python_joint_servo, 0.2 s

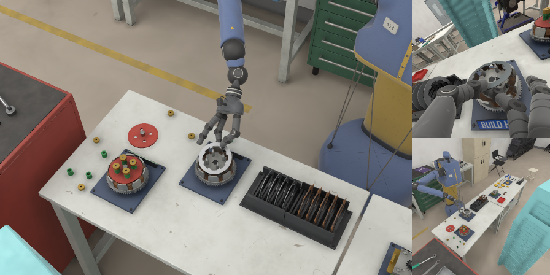R joints 100 60 -115 114 -14 -20 -139, 901 -223 127, 75 44 -50, 20 -87 -46, 32, tips 0 3 170, 15 103 172, -15 12 176. Torso joints 594. Base. Camera 1785 642 1749, -42 -45 -79, -71 71 -3
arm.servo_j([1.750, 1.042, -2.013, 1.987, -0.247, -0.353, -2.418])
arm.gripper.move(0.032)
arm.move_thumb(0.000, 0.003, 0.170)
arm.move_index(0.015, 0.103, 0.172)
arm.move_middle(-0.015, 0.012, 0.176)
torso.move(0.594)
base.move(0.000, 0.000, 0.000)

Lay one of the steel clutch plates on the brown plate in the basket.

arm.servo_j([1.762, 1.026, -2.040, 1.974, -0.257, -0.341, -2.396])
arm.gripper.move(0.019)
arm.move_thumb(0.000, 0.001, 0.166)
arm.move_middle(-0.015, -0.004, 0.168)
torso.move(0.592)
base.move(0.000, 0.000, 0.001)
